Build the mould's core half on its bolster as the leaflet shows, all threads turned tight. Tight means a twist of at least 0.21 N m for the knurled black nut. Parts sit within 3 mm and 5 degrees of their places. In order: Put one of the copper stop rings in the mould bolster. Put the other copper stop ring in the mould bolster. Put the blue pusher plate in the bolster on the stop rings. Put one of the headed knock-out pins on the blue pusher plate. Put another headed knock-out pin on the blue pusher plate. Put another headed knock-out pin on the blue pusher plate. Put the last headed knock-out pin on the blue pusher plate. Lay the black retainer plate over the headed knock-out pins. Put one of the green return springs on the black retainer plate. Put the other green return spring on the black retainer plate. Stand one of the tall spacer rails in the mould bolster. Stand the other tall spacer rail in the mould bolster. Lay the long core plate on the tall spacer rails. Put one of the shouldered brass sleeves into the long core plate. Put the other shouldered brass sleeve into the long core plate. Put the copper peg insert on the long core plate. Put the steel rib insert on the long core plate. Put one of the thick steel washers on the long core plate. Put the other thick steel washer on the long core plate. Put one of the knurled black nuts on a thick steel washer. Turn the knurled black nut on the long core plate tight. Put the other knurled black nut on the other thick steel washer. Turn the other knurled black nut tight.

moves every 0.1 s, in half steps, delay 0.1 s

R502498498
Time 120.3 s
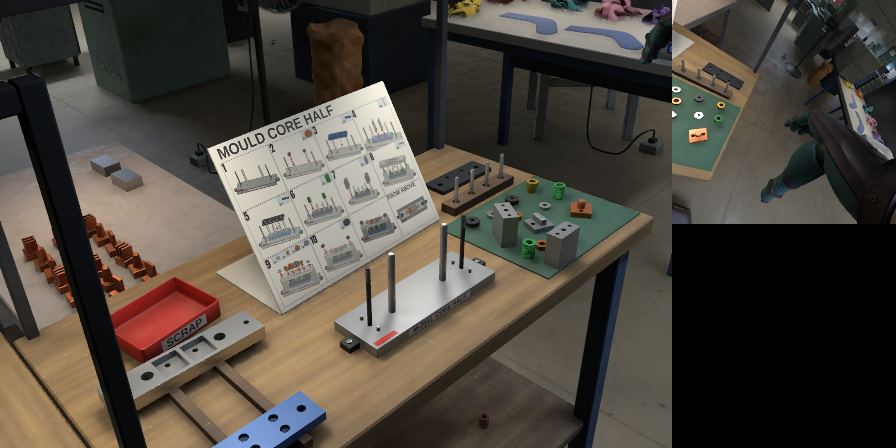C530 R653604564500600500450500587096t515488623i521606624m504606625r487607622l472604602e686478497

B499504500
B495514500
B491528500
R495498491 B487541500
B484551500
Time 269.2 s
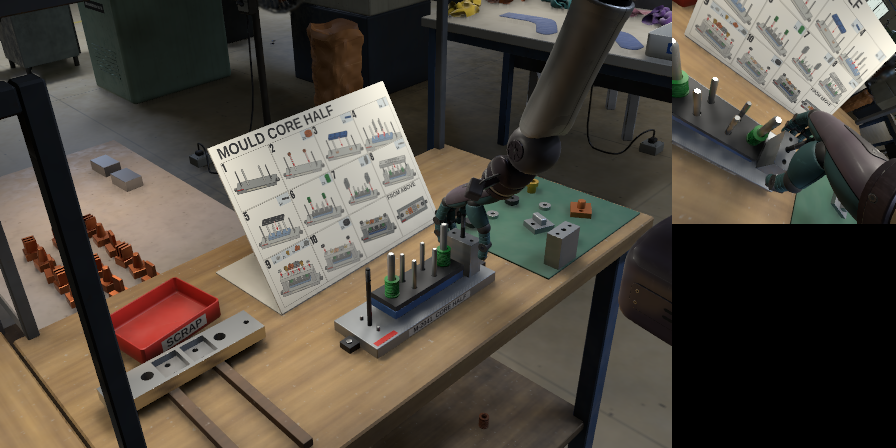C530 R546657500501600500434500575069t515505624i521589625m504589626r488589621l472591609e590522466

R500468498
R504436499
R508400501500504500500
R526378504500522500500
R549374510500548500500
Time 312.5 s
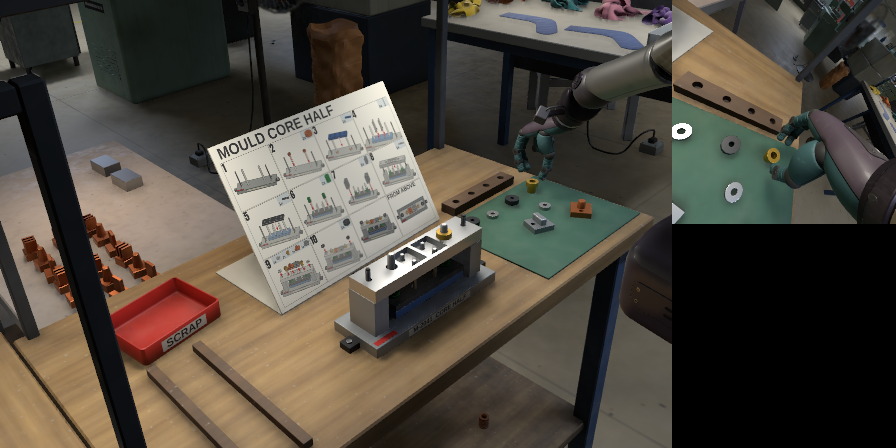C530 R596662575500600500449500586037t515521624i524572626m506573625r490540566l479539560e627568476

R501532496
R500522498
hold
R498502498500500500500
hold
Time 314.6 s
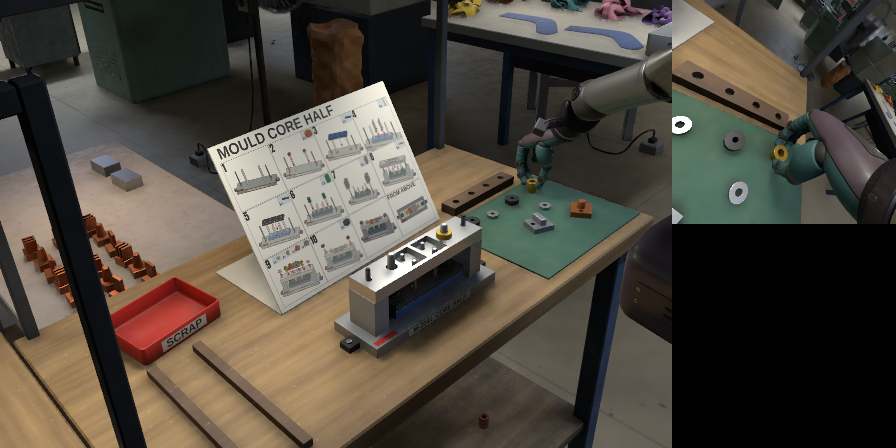C530 R596667575500600500449500586017t514528624i524560626m506561625r490540563l479539557e625573476

R499464496l501501498
R493426491r500500497l501501498
R487392482r500500497l500500498
R474370462
R457370439r500501498l500500498
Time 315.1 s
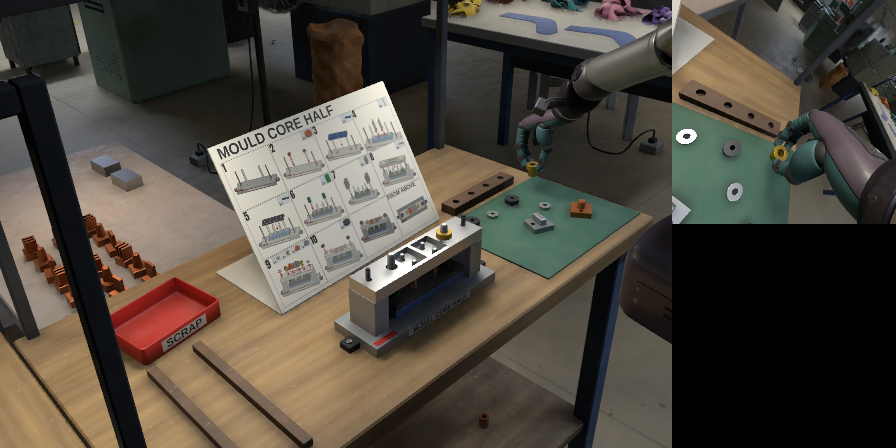C530 R594650573500600500449499586017t514528624i525560626m506560625r490540559l479540554e629555476

R440384416
R428400402
R418420390t504525491r499501499l500501498
R411436383
R408452377
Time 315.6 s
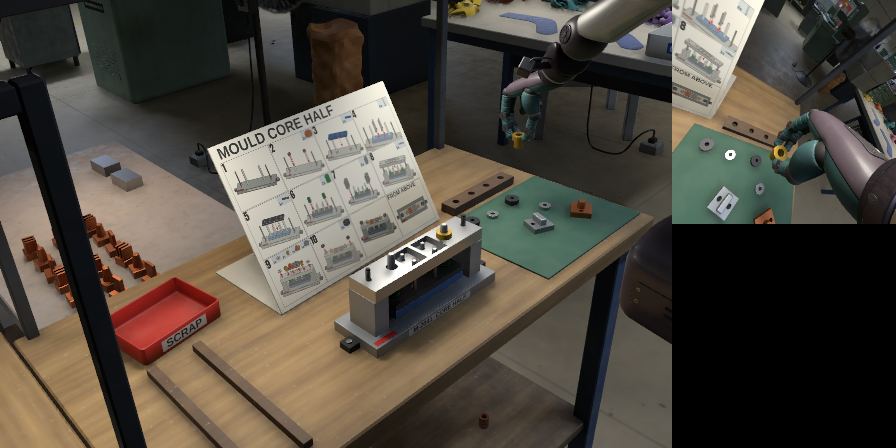C530 R577629552500600501449499586017t514528624i525560626m506560625r490541557l478541551e623522467

R406464374i496485494r500501499
R406474372
R406480372500498500500
R404486372
R404492372
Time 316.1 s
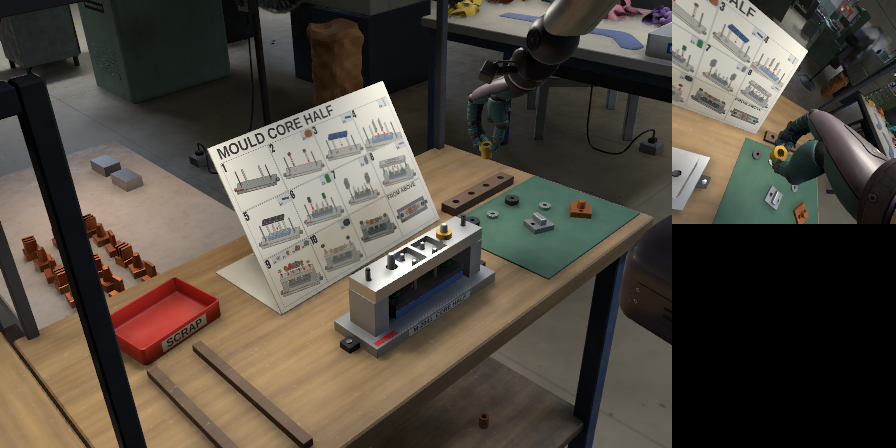C530 R556623525499600501449499586017t515528624i524560626m506560625r490542556l478541551e602503455

R404496372t503518495i498488496m500493497r500501499
R406498372
R406500374
R406502374
R406506374
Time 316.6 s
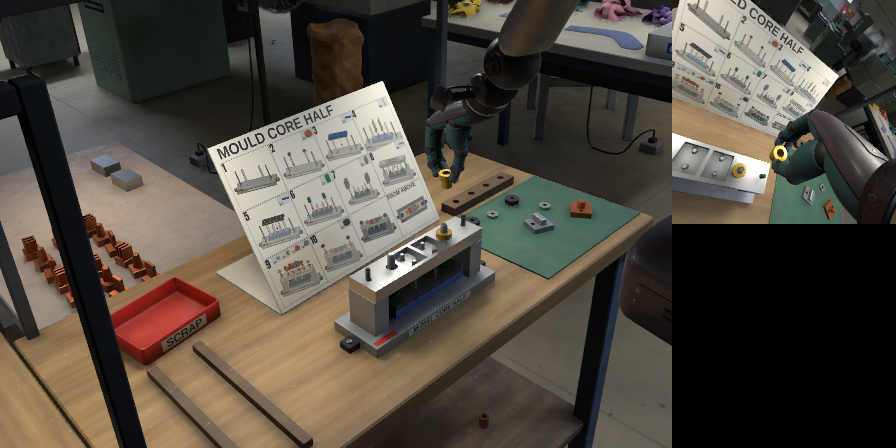C530 R534623498499600501449499586017t515528624i524560626m506560625r490543556l478541551e575496437

R406512374500498500500
R409522379
R418534388
R444542419
R469542455
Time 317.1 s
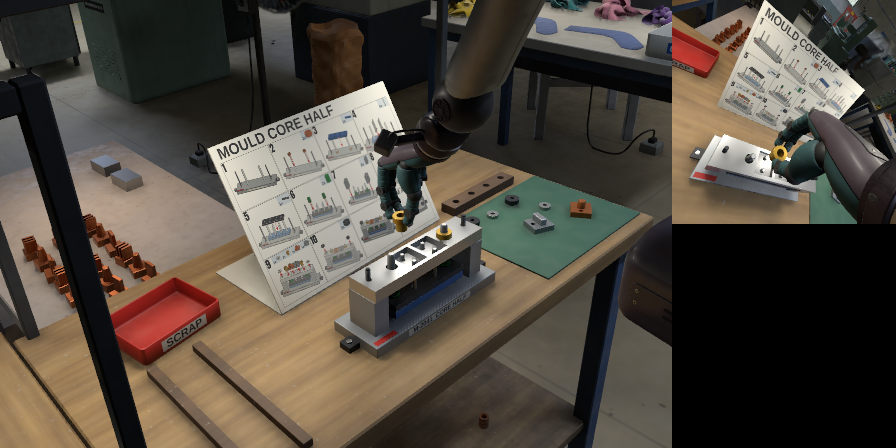C530 R515629473499600501448499585017t515528624i524560626m506560625r490543556l478541551e553500416

R490530484
hold
R502502498
hold
hold
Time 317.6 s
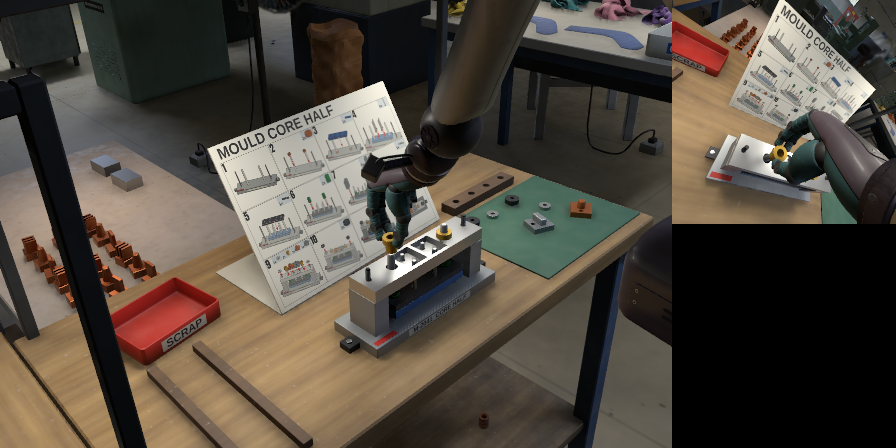C530 R513633471499600501448499585017t515528624i524560626m506560625r490543556l478541551e550502415

hold
hold
R504498501t501519494m500494498
R506498501
hold
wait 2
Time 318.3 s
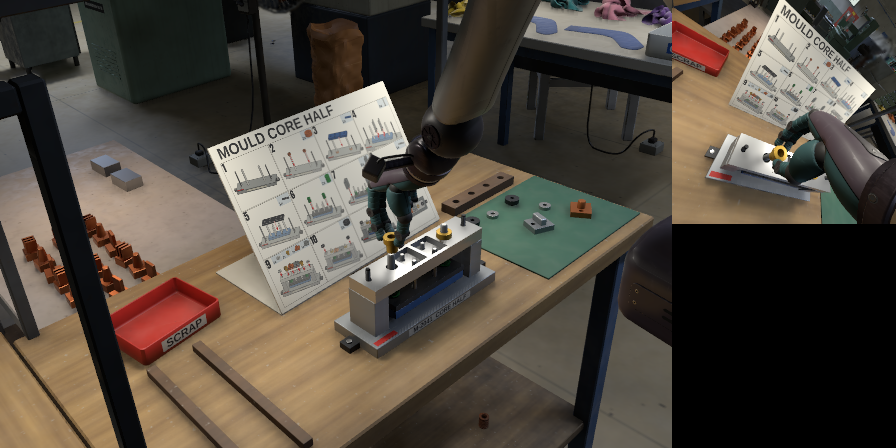C530 R514633471499600501448499585017t514528624i524560626m506560626r490543556l478541551e550502416

hold
R502502502
R501504506500500502500
R501508506
R503510505
R504512501t503518495m499493497
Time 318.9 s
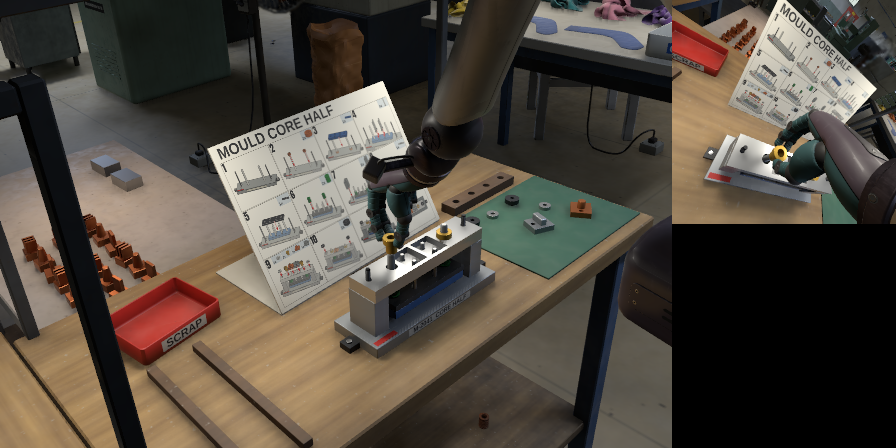C530 R513635472499600501448499585017t514528624i524560626m506560626r490543556l478541551e550503418

R502512500
R502512498
R502512498
R504510499
R502508500500500498500
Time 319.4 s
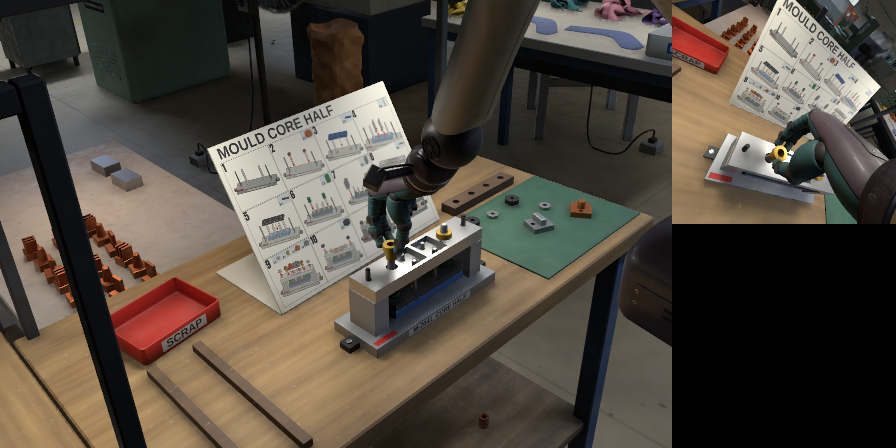C530 R513638472499600501448499585017t514528624i524560626m505560626r490543556l478541551e549506419

R502508500499500496500
R502508500499500494500
R502508500499500494500
R502508498501500494500
R502508498499500492500
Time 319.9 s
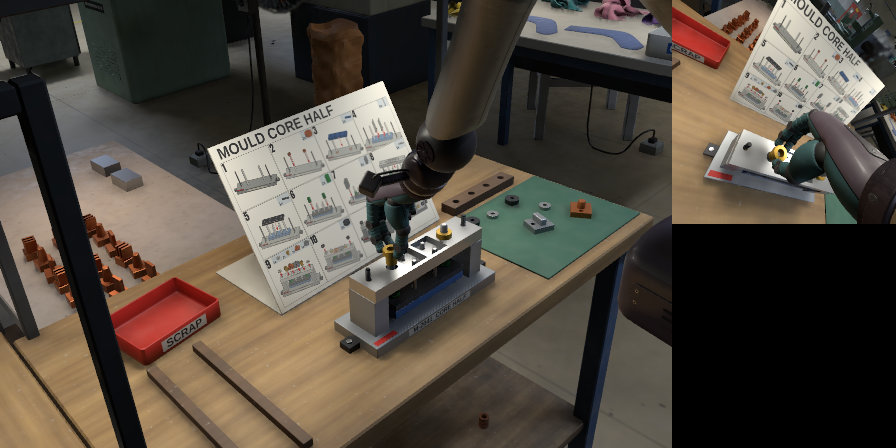C530 R513640472503600500448502585017t514528624i524560626m505560626r490543556l478541551e546508417

R500506500499500492500
R500506500
R502506498501500496500
R504506499500500500500
R504506499501500504500
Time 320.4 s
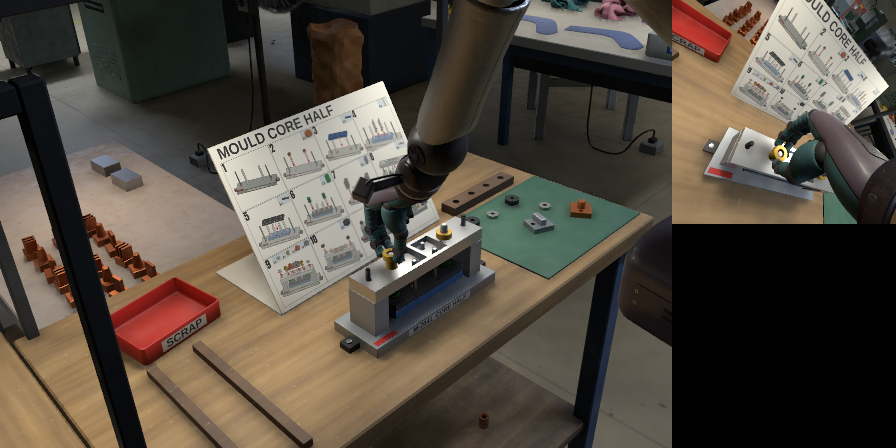C530 R513641472507600500448504585017t514528624i524560626m505560626r490543556l478541551e543510414

R508506499500500510500
R508506499502500514500
R506504499502500514500t504520494m500492496
R504506499501500508500t504523493i497486495m500491496
R502508498t504525491i497485494m500490495
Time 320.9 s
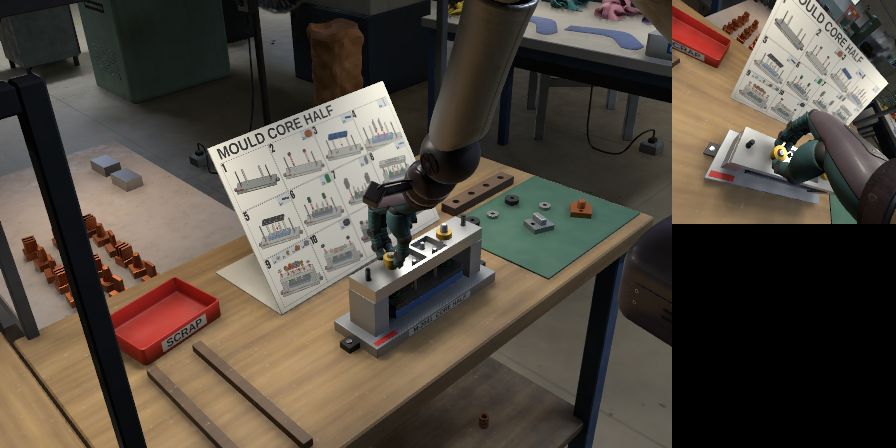C530 R513643472499600501448499585017t515528624i524560626m506560625r490543556l478541551e547510422

R502508500t502519494i498488495m500494497
R502508500
R502508500i498488496
hold
R502498498t503521494i497487496m500493497
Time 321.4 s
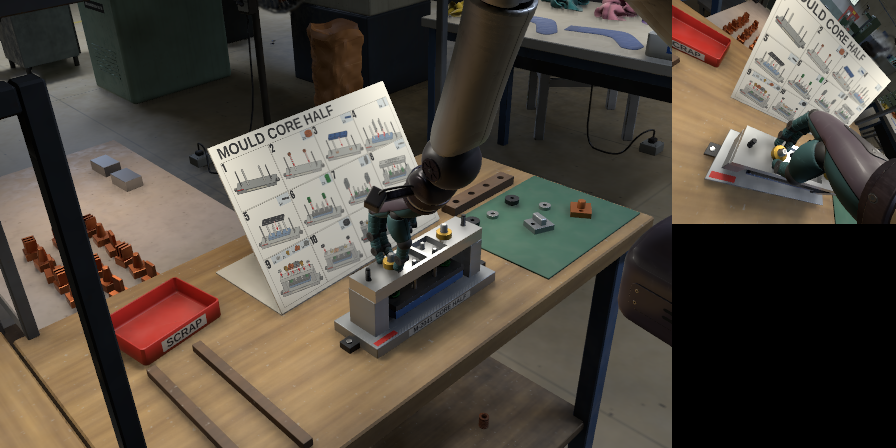C530 R513645472498600501448499585017t515528624i525560626m506560625r490543556l478541551e546511423

Rt503523493i497486495m500492497
hold
hold
Rt503522493
hold
Rt503520494i497488496m500493497
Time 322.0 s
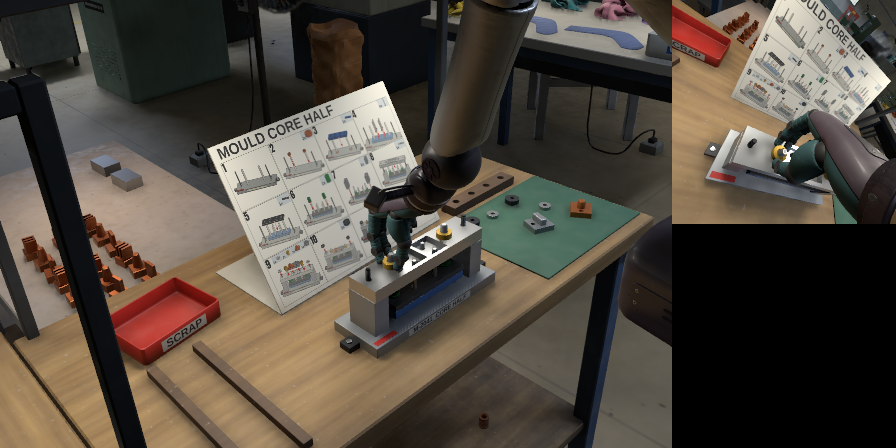C530 R513645472499600501448499585017t514528624i525560626m506560625r490543556l478541551e546511423

Rt501509498i499494498m500497499
Rt500499500i500501500m500501500
Rt500497500i500503500m500503500
Rt500496500i500505500m500504500
Rt500491499i501514499m500512499r500499502l500499502
Rt501491500i499513499m500510500r500498506l500498505
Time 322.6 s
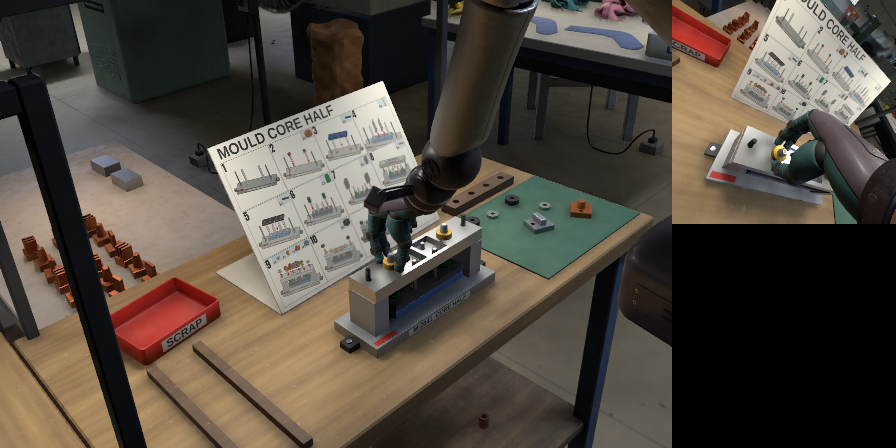C530 R513645472499600501448499585024t514524624i525564626m506564625r490543556l478541551e546511423

Rt501495500i499508499r500499505l500499504
Rt501502500i499501500r500499503l501498504
Rt500504500r500498503l501499504
Rr500498504l501499504
R504484499i500499500
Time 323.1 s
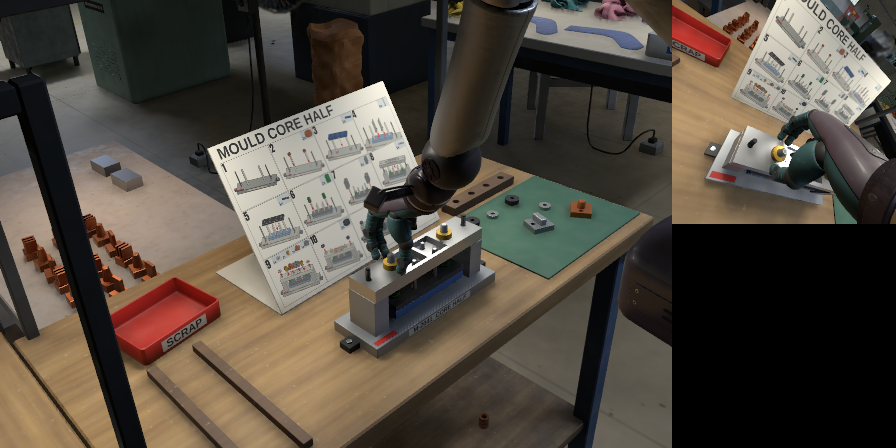C530 R513645472499600501448499585038t515520624i524573625m506573625r490540562l479539557e546511423

R504464501
R515430508500504500500r500501501
R529400521500508500500r500501501
R560402544500516500500r500501501
R589428568500524500500
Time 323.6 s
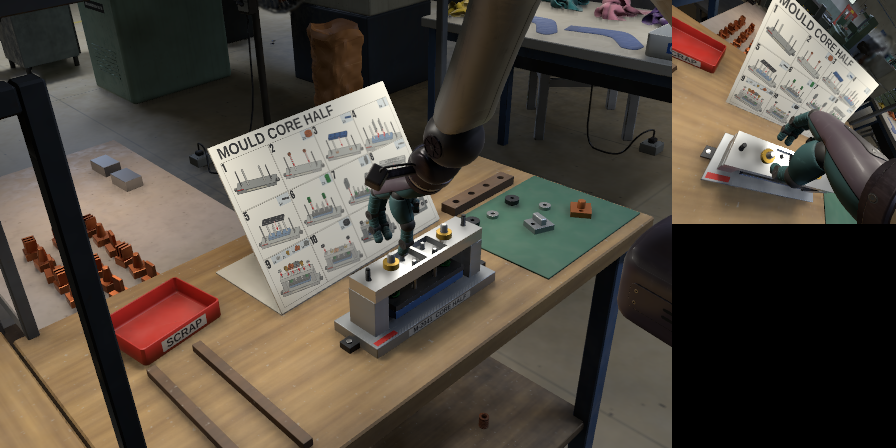C530 R516632474499600501451499587037t515521624i524573625m506573625r490540565l479539559e554500418

R610464586500532500500
R619486595500534500500
R623496596500534500500
R623498594500534500500
R623498594500536500500
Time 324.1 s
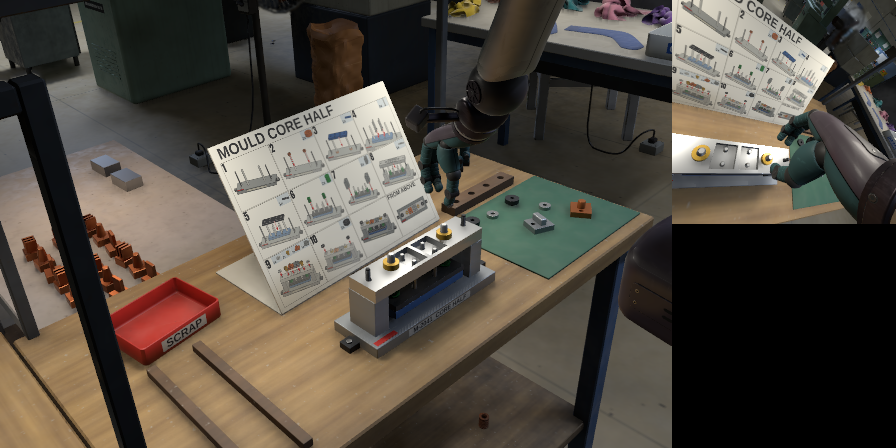C530 R540625493499600501472499596037t515521624i524572625m506573625r490540566l479539559e564497428

R623500594500536500500
R623502596500536498500
R623502596500534498500
R623506594500534500500
R623510594500534500500
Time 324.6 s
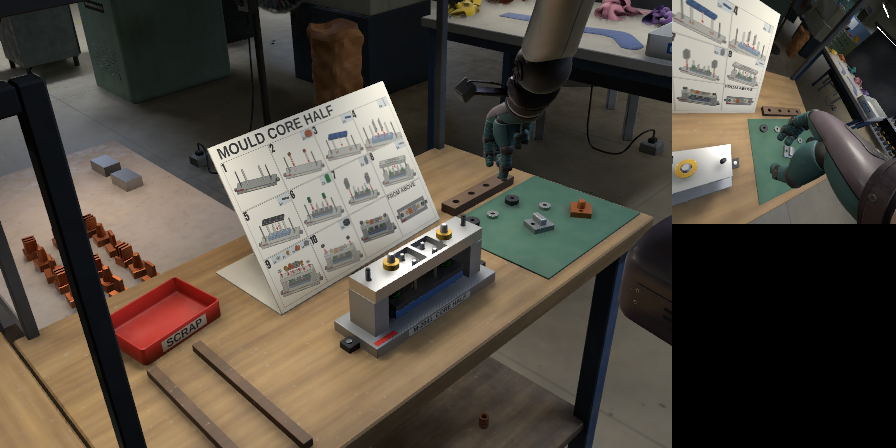C530 R567626514500600500499499600037t515521624i524572625m506573625r490540566l479539559e572500441

R623518594500534500500
R619524593500534500500
R618534591500534500500
R616544589500534498500
R611560584500532498500
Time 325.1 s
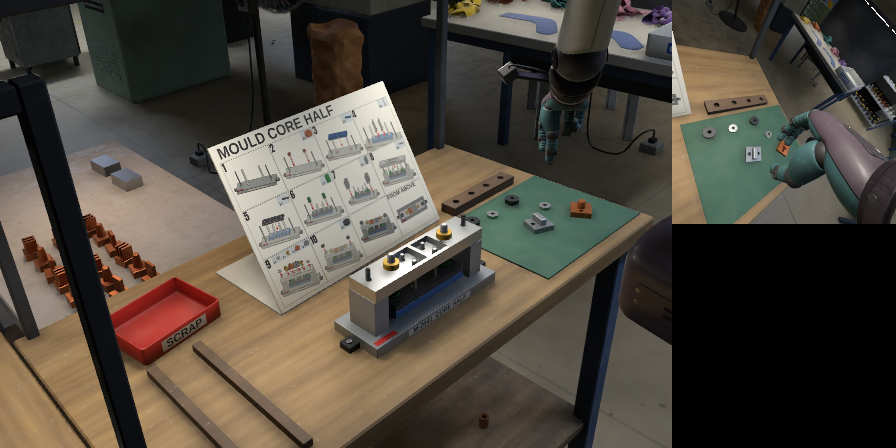C530 R594631535499600500525500597037t515521624i524572625m506573625r490540566l479539559e579512456

R601576578500530498500
R583596563500524500500
R563610548502518500500
R538602528502510500500
R519580511
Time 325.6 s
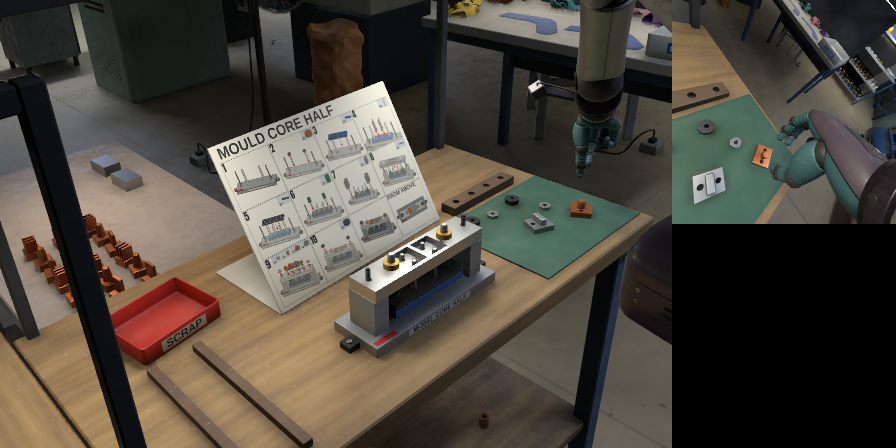C530 R613651550500600499543501590037t515521624i524572625m506573625r490540566l479539559e582536469

R506546503502502500500
R500520498
hold
hold
hold
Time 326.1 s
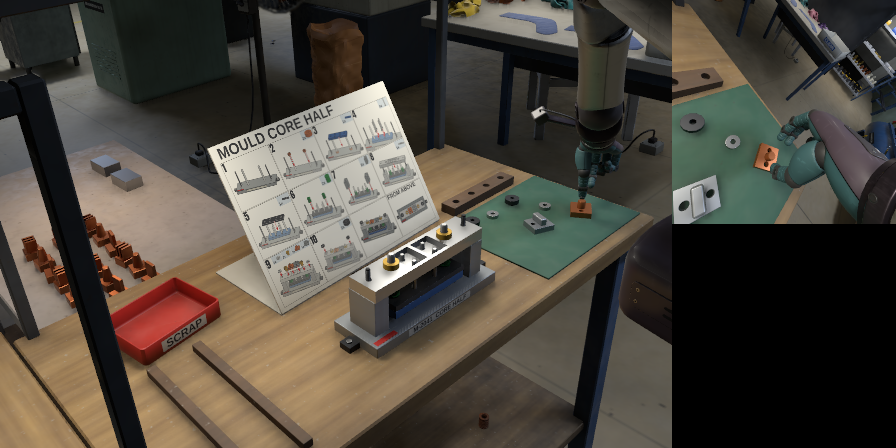C530 R615659551500600500545500589037t515521624i524572625m506573625r490540566l479539559e582541471

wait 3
R499500496
hold
hold
R500498498
hold
hold
R502506498t500504500i500495500m500495500
R502516498
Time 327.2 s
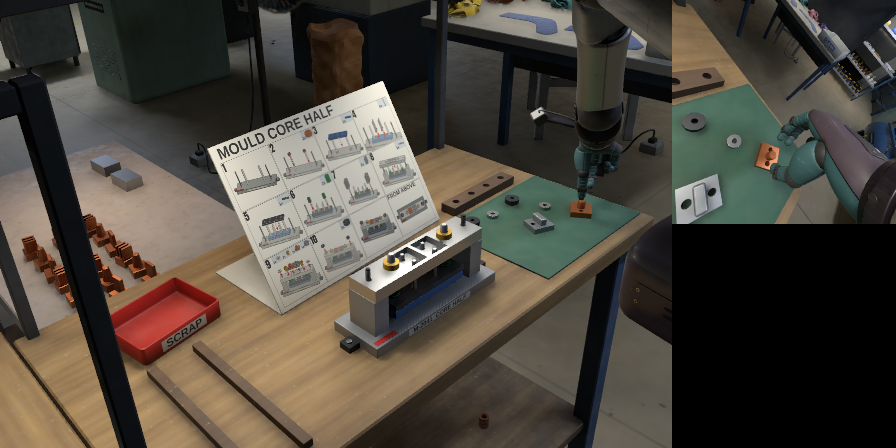C530 R614659550500600500545500590036t515521624i524572625m506573625r490540566l479539559e582541471

R502530498t500504500i500495500m500495500
R500538500t500501500i500499500m500499500
R500534500t500506499i499497499m500497499
R500526498t500502500i500499500m500499500
R500512498t501508498i499496499m500495498r500500499
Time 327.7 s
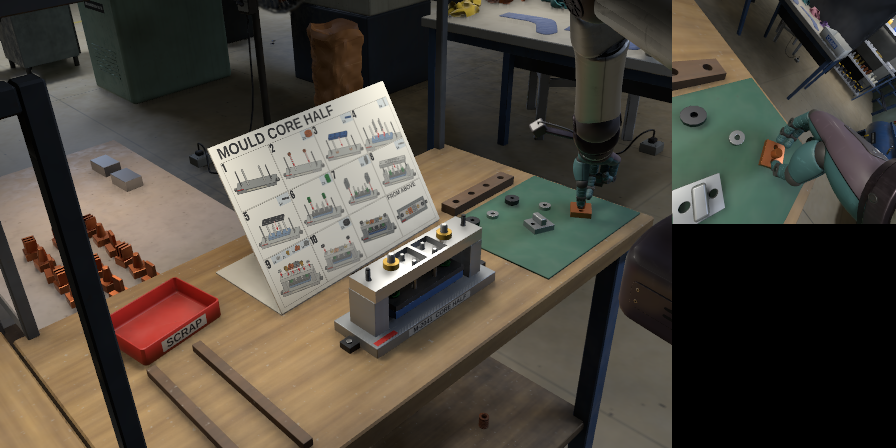C530 R614666551500600500545500590024t515527624i523566625m506567625r490540566l479539559e582547472

Rt500498500i500501500m500501500r500500501
Rt500508498i500497499m500496499r500500499l500501499
Rt499497501i501502501m500502501r500500501l500500501
hold
Rt500500502i500498501m500497501l500500501
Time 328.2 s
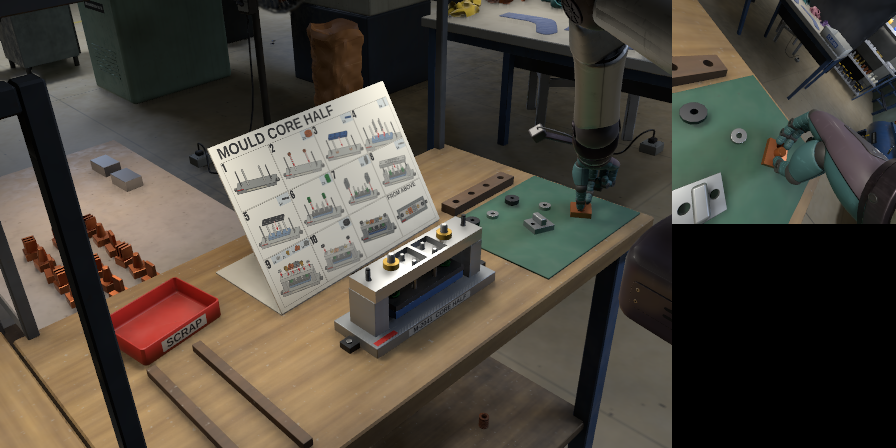C530 R614668550500600500545500590019t515531623i524565625m506564625r490540566l479539559e582548472

Ri500495500
Rt500504500i500494500
Rt500506500i500494500m500495500
Ri500495500m500495500
Rt500502500i500494500m500495500
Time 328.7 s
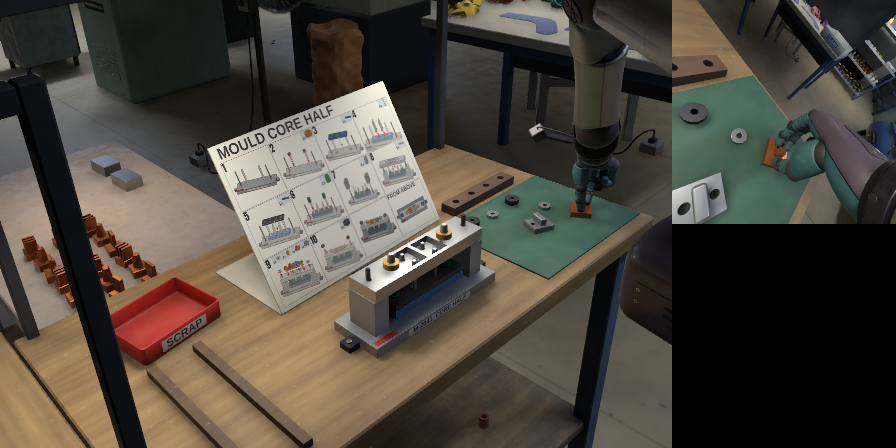C530 R614667550500600500545500590012t515533625i524559626m506559625r490540566l479539560e582548472

Rt500499500i500494500m500499500
Rt500506498i499498499m500498499r500500499
Rt501511497i499497498m500496498r500500497l500500498
Rt501514496m500496498l501500497
R502496498t501510497r500500497
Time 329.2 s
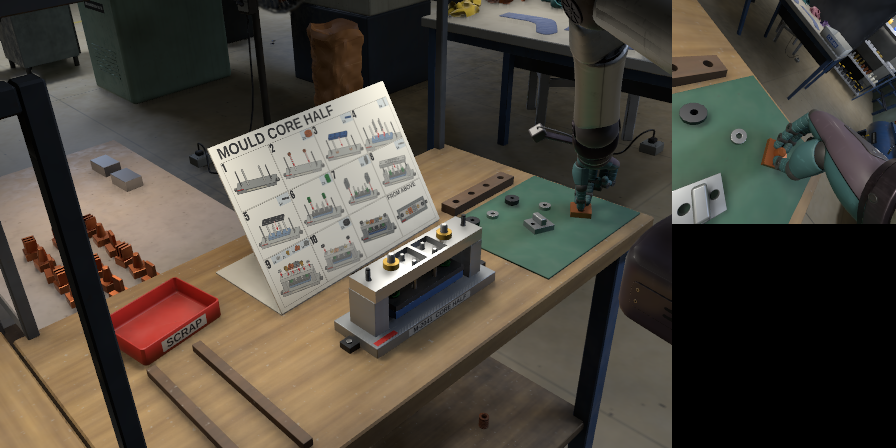C530 R614667550500600500545500590008t515534625i524557626m507557625r490540565l479539559e582548472

R502484498r500500497l501501497
R500466498i499496499
R491428493500498500500t501509497i498495498r500500497l500500498
R478396483500494500500t501510497i498494498m499494497r500500497l500500498
R459376465500486500500t501511497l500500498
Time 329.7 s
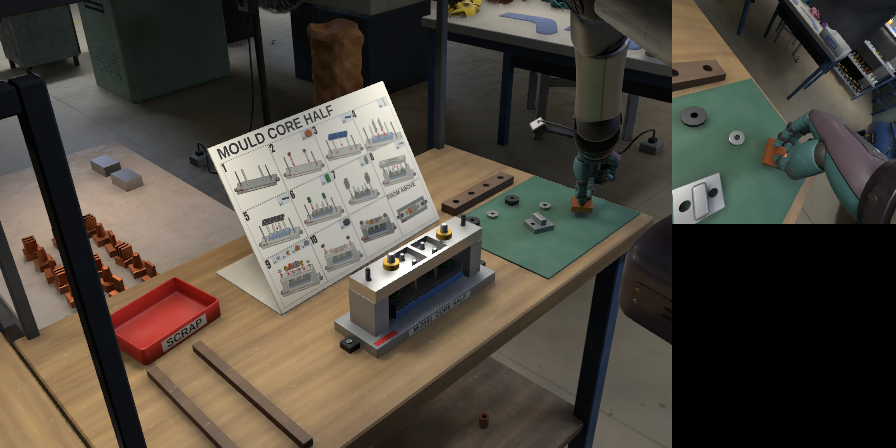C530 R614660550500600500544500590008t515535624i524557626m507558626r491540561l479540555e582538470

R437378446500480500500r500501497l500501498
R416394430500474500500l500501498
R401412418500470500500
R392434411500466500500r499501499l500501498
R387448408500464500500
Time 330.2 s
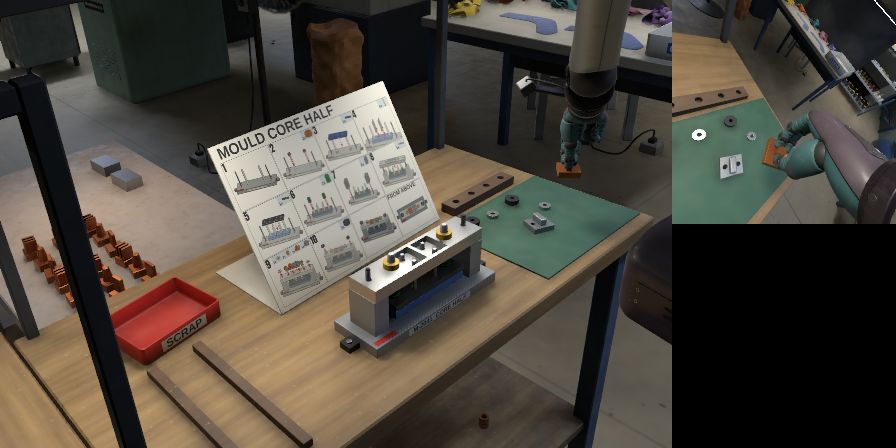C530 R597637537500600501528499596008t515535624i524558626m506557625r491541557l479541552e578513456

R383460405500462500500
R381468403500462500500r500501499
R382478401500462500500
R382484401500462500500
R382490401500462500500
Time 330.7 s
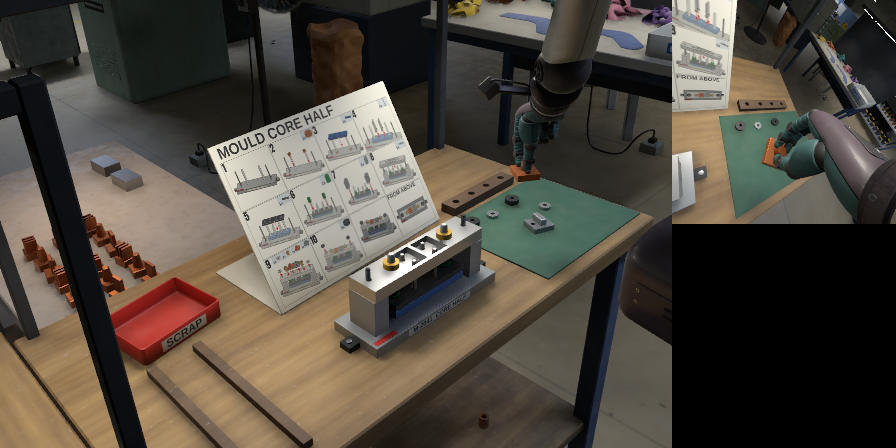C530 R571629516500600501499499600008t515535624i524558626m506557625r490542556l478542551e573501442

R379492403500462500500
R380496401500462502500
R379498403500462502500
R382502401500462502500
R383508403500462500500
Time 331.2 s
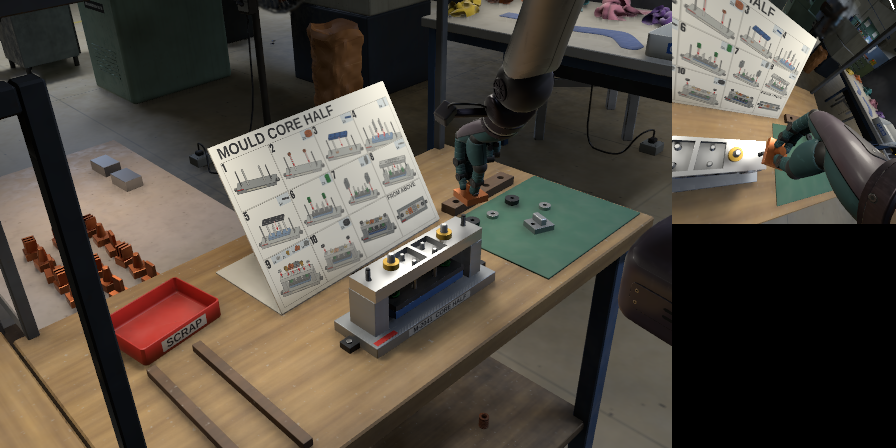C530 R543628495500600501470499595008t515535624i524558626m506557625r490542556l478542551e564498430

R391522406500464500500
R402538416500468502500
R434546443500478502500
R466544471500488502500
R489528490
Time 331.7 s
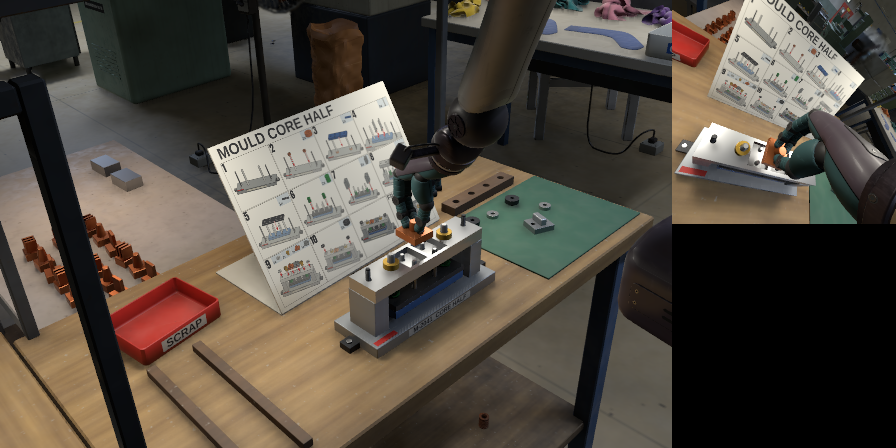C530 R521636478499600501449498586008t515535624i524558626m506557625r490542556l478542551e555504426

hold
hold
R504498499
hold
Rt500511497i499493498r500501500
R504500501499498496500
